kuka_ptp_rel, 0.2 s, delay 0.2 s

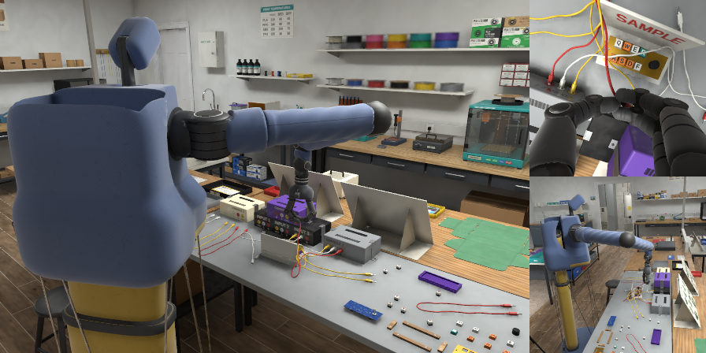R joints 95 62 -116 110 -71 -1 57, 636 -444 144, -7 2 -100, 18 98 1, 0, tips 0 -9 159, 15 6 161, -15 3 160. Torso joints 902. Base. Camera -1071 -642 890, 93 19 -30, 20 -98 -1

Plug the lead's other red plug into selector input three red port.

PTP_REL {A1 -0.77, A2 3.36, A3 2.39, A4 3.30, A5 -1.25, A6 -2.06, A7 7.16}
SET_torso({t1 11.4})
SET_base({forward -0.1, left -0.1, turn_left -0.05})
